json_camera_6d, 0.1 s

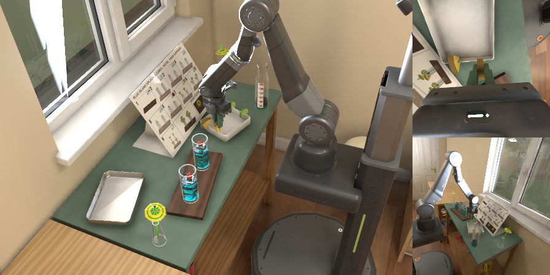R 48 -56 1750, 6 74 67, 71 44 -55, 12. Base. Camera 1220, -6 -74 -67
{"arm": {"position": [0.048, -0.056, 1.750], "rotation": [0.699, -0.514, 0.498, 0.712, 0.441, -0.546], "gripper": 0.012}, "base": [0.000, 0.000, 0.000]}

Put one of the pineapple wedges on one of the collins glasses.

{"arm": {"position": [0.047, -0.056, 1.714], "rotation": [0.666, -0.533, 0.522, 0.744, 0.416, -0.524], "gripper": 0.008}, "base": [0.000, 0.000, 0.000]}
